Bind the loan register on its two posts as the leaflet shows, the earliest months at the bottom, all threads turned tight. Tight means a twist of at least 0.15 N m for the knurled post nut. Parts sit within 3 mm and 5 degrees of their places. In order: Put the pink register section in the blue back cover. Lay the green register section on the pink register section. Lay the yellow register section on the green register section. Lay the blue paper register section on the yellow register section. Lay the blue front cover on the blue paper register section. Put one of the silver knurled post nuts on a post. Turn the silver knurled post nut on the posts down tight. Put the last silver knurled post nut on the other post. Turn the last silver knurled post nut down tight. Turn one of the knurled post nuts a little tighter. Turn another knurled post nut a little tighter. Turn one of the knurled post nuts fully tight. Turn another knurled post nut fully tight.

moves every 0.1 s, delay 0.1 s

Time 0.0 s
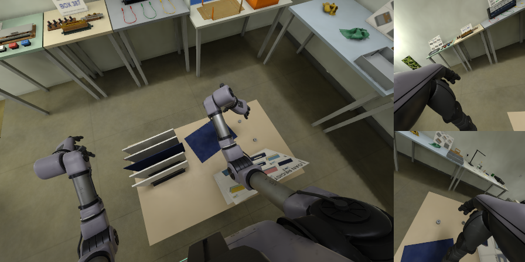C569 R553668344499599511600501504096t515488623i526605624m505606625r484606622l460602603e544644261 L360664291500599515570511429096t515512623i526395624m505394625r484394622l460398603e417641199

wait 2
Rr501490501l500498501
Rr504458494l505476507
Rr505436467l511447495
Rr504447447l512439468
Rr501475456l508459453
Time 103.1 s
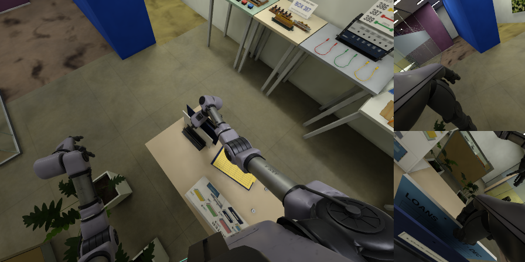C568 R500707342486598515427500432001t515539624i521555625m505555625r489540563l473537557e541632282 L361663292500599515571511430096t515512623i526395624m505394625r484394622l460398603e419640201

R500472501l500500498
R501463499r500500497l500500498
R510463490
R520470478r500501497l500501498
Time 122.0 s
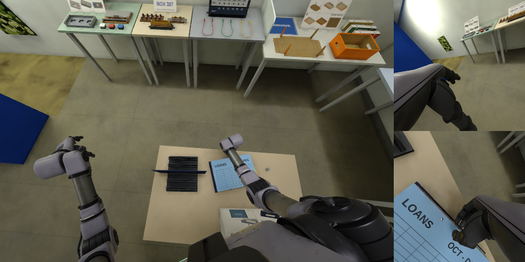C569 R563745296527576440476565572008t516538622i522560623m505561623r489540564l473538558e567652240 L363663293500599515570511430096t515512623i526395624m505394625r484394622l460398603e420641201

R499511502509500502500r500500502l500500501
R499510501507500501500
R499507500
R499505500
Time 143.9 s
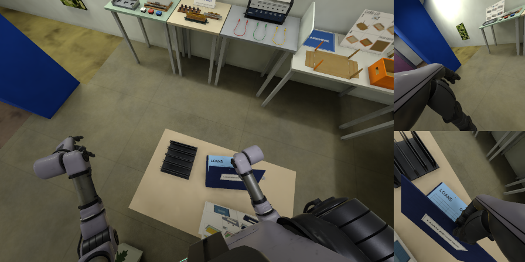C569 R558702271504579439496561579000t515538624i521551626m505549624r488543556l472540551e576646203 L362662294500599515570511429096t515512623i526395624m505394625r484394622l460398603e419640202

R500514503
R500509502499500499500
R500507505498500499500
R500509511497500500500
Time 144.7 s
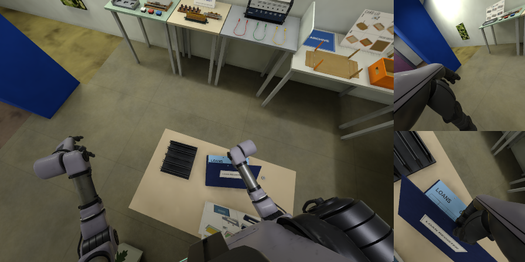C569 R559715280504572431497569572000t515539624i521551626m505550624r488543556l472540551e576650221 L362662294500599515570511429096t515512623i526395624m505394625r484394622l460398603e419640202

R501533528490502499500
R502534525490501499500
R502532521491501499500
R501529516493501499500t507537479i498476488
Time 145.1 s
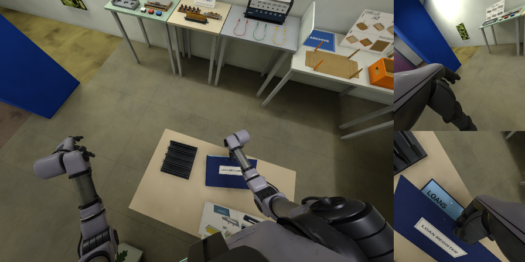C569 R560728291503560420500580560000t515539623i521551626m505551625r488543556l472540551e570650242 L362662294500599515570511429096t515512623i526395624m505394625r484394622l460398603e419640202

R501522510495501499500
R500516506497501500500
R500508503499500500500
hold
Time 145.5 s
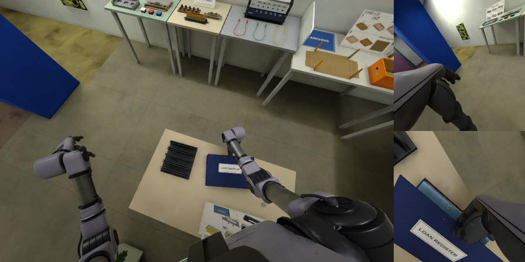C569 R560736294502554416501584554000t515539623i521551626m505551625r488543556l472540551e567649252 L362662294500599515570511429096t515512623i526395624m505394625r484394622l460398603e419640202

R500500500502500500500
hold
hold
R500507501503500500500
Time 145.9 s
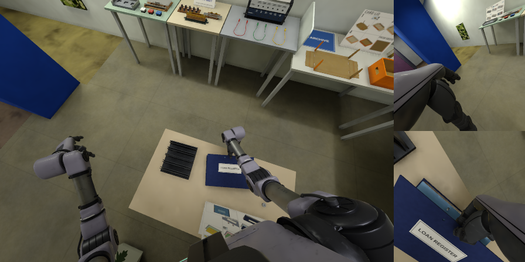C569 R560736295503554416501584554000t515539623i521551626m505551625r488543556l472540551e566649252 L362662294500599515570511429096t515512623i526395624m505394625r484394622l460398603e419640202

R499514503504499500500
R499520503506499501500
R499521503506499501500
R500517502505500501500
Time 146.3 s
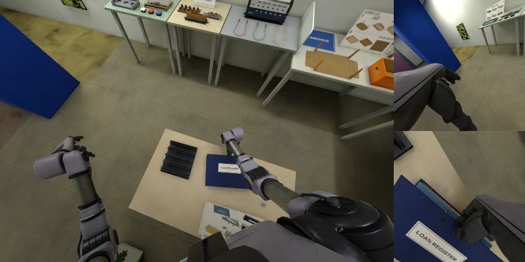C569 R559741296503557418500582557000t515539624i521552626m505551625r488543556l472540551e565648254 L362662294500599515570511429096t515512623i526395624m505394625r484394622l460398603e419640202

R500511501504500501500
R501506500
R501503500503500500500
Rt507537480i498472487m500484491
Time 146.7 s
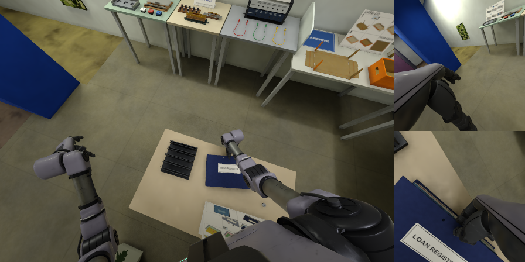C569 R560746296502560420500580560000t515539624i521554627m505552626r488543556l472540551e563647257 L362662294500599515570511429096t515512623i526395624m505394625r484394622l460398603e419640202

hold
hold
R500502500
R500503500
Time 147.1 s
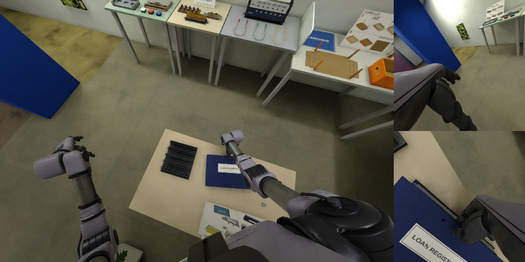C569 R560746296502560420500580560000t515539624i521554627m505551626r488543556l472540551e563647256 L362662294500599515570511429096t515512623i526395624m505394625r484394622l460398603e419640202

R500504500
R500504500
R500504499
R500500500501500500500t508539479i498474488m500486491
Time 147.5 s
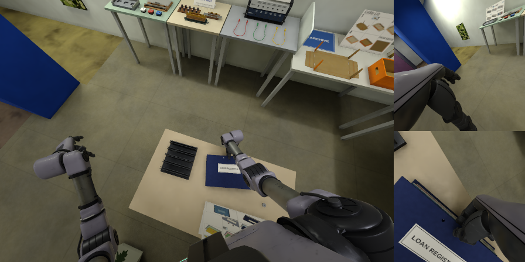C569 R560747296503560420500580560000t515537624i521553626m505550626r488543556l472540551e563647258 L362662294500599515570511429096t515512623i526395624m505394625r484394622l460398603e419640202

R500500499
Ri498473487
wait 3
Rt507534483i498477489m500487491
Rt503517494i499488496m500494496
Rt500499500i500501500m500499500
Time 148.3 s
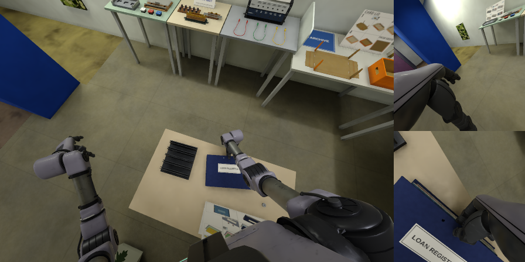C569 R560747296503560420500580560000t515538624i521553626m505551626r488543556l472540551e563647258 L362662294500599515570511429096t515512623i526395624m505394625r484394622l460398603e419640202

Rm500501500
Ri500501500
Rt500502499i500504501m500502500
Rt500501499i500504500m500504500
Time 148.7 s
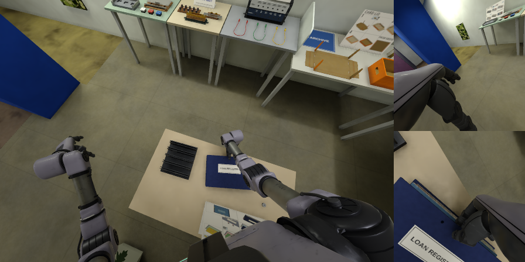C569 R560747296503560420500580560004t514533625i521553626m505551626r488543556l472540551e563647257 L362662294500599515570511429096t515512623i526395624m505394625r484394622l460398603e419640202

Rt501498499i501509500m500509500r500499501l500499501
Rt501495499i501514498m500515500r500499505l500499504
Rt501491499i502520496m500520500l501498505
Rt500490500i503526497m500524501r500499505l501498506
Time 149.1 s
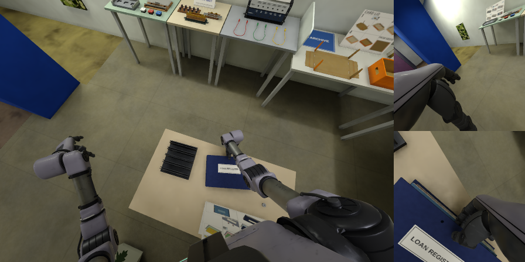C569 R560747296503561421500579561014t515529624i521557622m505557622r488542560l473539554e563647257 L362662294500599515570511429096t515512623i526395624m505394625r484394622l460398603e419640202

Rt500494501i503526500m500524502r500499505l500499504
Rt500498501i502521501m500522503l500500503
Rt500501500i501506502m500505501r500499503l500500502
R500498501t500502500i499492503m500492501r500499502
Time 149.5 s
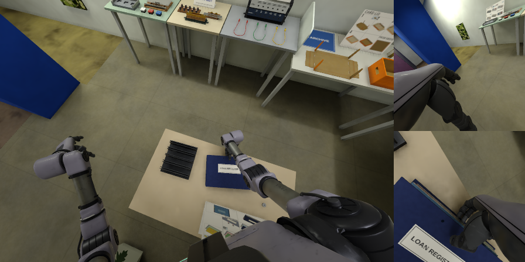C569 R560747296502561421500579561043t515523624i524581622m505581624r489541565l473538559e563647257 L362662294500599515570511429096t515512623i526395624m505394625r484394622l460398603e419640202

Ri499489503m500489501
R500498501i499490502
R500498502501499500500m500496500
R501497503504499500500i500495500m500497500
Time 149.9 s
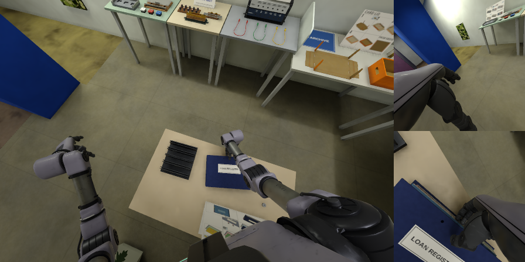C569 R560746297503561421500579561032t515524624i523572626m505571625r489540566l473537559e563647256 L362662294500599515570511429096t515512623i526395624m505394625r484394622l460398603e419640202

R501497503507500500500
R501497504509500499500i500499500
R500498505511500499500
R499498504511500500500i500501500
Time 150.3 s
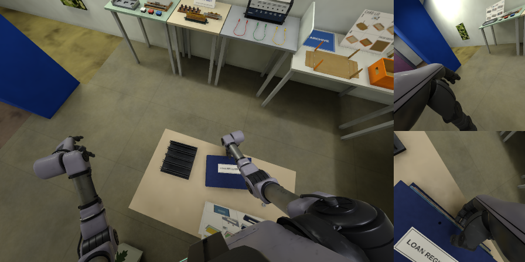C569 R560745299504569428500572569029t515524624i522569625m505569625r489540566l473537559e565649251 L362662294500599515570511429096t515512623i526395624m505394625r484394622l460398603e419640202

R500497502506500500500
R500494501500500500500
R500490502494500500500
R501486501491500501500
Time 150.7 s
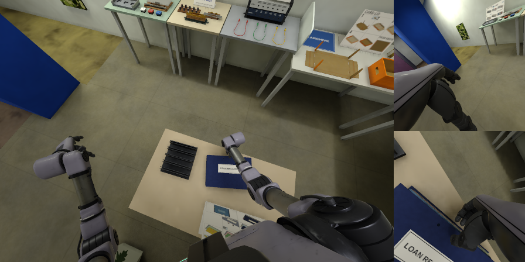C569 R560744300504573432500568573030t515525624i522569625m505569625r489540566l473537559e567650245 L362662294500599515570511429096t515512623i526395624m505394625r484394622l460398603e419640202

R501485501490500501500
R500486501491500501500
R499489501493500500500
R500492500494500500500
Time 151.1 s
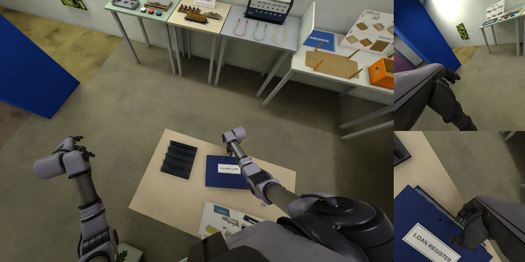C569 R560737300503564423499577564030t515525624i522569625m505569625r489540566l473537559e567649250 L362662294500599515570511429096t515512623i526395624m505394625r484394622l460398603e419640202

hold
R500498501
hold
R500500500
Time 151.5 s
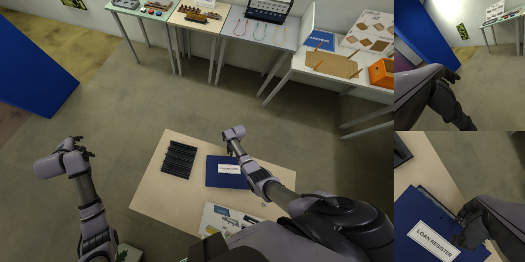C569 R560736300503561421499579561030t515525624i522569625m505569625r489540566l473537559e567649252 L362662294500599515570511429096t515512623i526395624m505394625r484394622l460398603e419640202

hold
hold
hold
R501500499
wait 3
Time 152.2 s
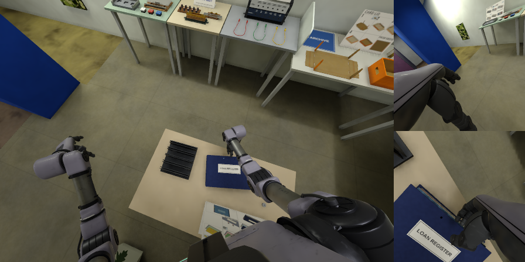C569 R560736299503561421499579561030t515525624i522569625m505569625r489540566l473537559e567649252 L362662294500599515570511429096t515512623i526395624m505394625r484394622l460398603e419640202

R500503499499502500500
R500506499499504500500
R500507499499505501500
R500507499499505501500
R501510500498505500500
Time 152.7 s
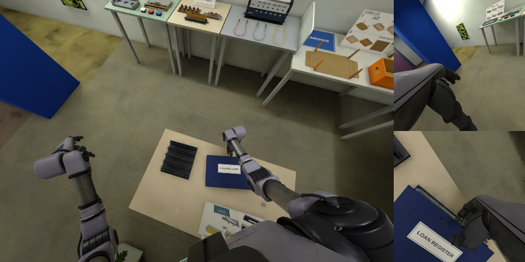C569 R560738299499560420502580560030t515525624i522569625m505569625r489540566l473537559e567648253 L362662294500599515570511429096t515512623i526395624m505394625r484394622l460398603e419640202

R500512499499504500500
R500513497
R499512494500501500500
R499508490
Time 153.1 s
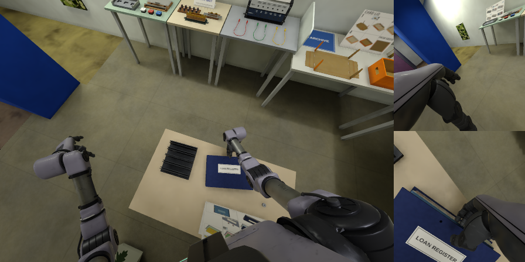C569 R560742298494558419505581558030t515525624i522569625m505569625r489540566l473537559e566647257 L362662294500599515570511429096t515512623i526395624m505394625r484394622l460398603e419640202

R499503487
R500501488
R499502492m500501500
hold
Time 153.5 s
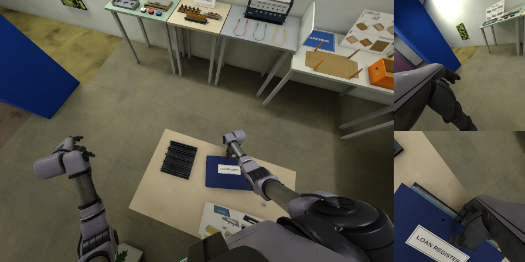C569 R560744294494559419505581559029t515525624i522569625m505568625r489540566l473537559e566648253 L362662294500599515570511429096t515512623i526395624m505394625r484394622l460398603e419640202

Rm500503501
R499501496i500502500
hold
Rm500504501
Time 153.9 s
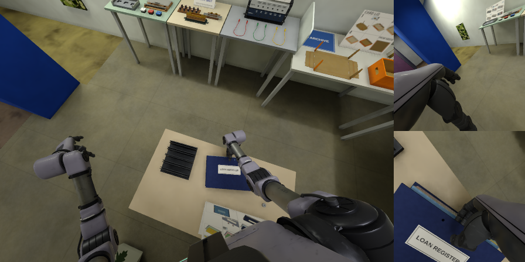C569 R560744294494559420505581559029t515525624i522569625m505568625r489540566l473537559e567648253 L362662294500599515570511429096t515512623i526395624m505394625r484394622l460398603e419640202

Rt500502500i500500501m500502501
R499502497t500505500i500496500
R500502498t500505500
R500503499t500505500i499494500m500502501
Rt500504500i500498500m500502501
R499502499t500504500i500501500
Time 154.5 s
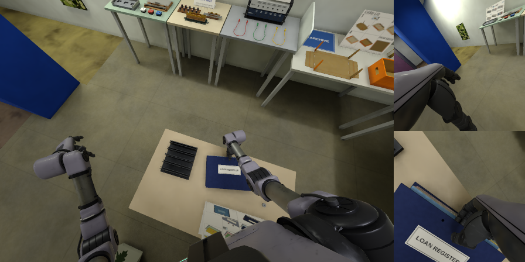C569 R560744295494559419505581559022t515529624i522565625m505566624r489540566l473537559e566648253 L362662294500599515570511429096t515512623i526395624m505394625r484394622l460398603e419640202

R500502499t500504500
R500502500t500504500
R500502500t500504500
R500502501t500504500
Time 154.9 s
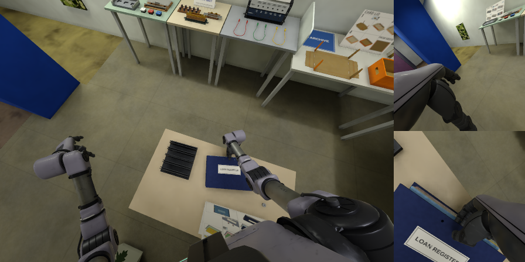C569 R560745295494559419505581558015t515535624i522565625m505564624r489540566l473537559e566648255 L362662294500599515570511429096t515512623i526395624m505394625r484394622l460398603e419640202

Rt500504500
Rt500504500
Rt500504500
Rt500504500
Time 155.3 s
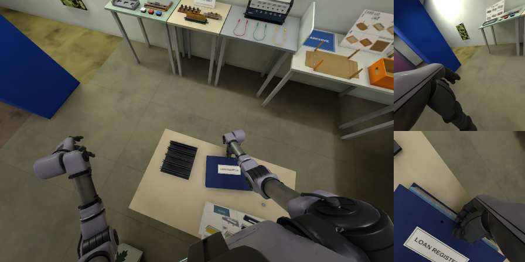C569 R560745295494559419505581558010t515539625i522564625m505564624r489540566l473537559e566648255 L362662294500599515570511429096t515512623i526395624m505394625r484394622l460398603e419640202

Rt500504498i500499500m500501501
Rt501514493i499494498m500495499r500501498l500500498
Rt503525486i499487496m500489496r500500497
Rt505530482i499483494m500485494l500500497
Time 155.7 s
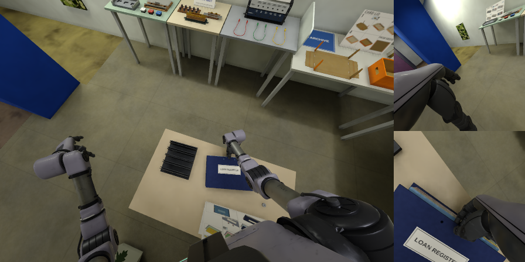C569 R560745295494559419505581558003t516545623i522563625m505563624r489540566l473537559e566648255 L362662294500599515570511429096t515512623i526395624m505394625r484394622l460398603e419640202

Rt504526485i499484494r500500497
Ri499484494m500486494r500500497l500500498
Ri499483493m500485493l500500498
R500500500r500500497l500500498
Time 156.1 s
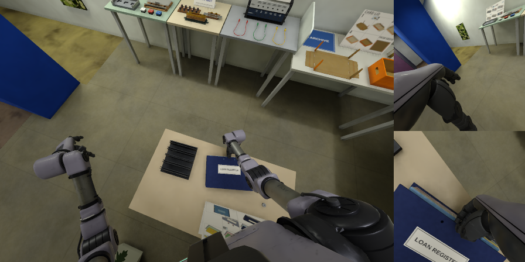C569 R560745295494558419505581558000t515549621i522561624m505562624r489540562l473537556e566648256 L362662294500599515570511429096t515512623i526395624m505394625r484394622l460398603e419640202

R500500503l500500498
R500500505
R499500507t505525485r500501498l500501498
R499500506
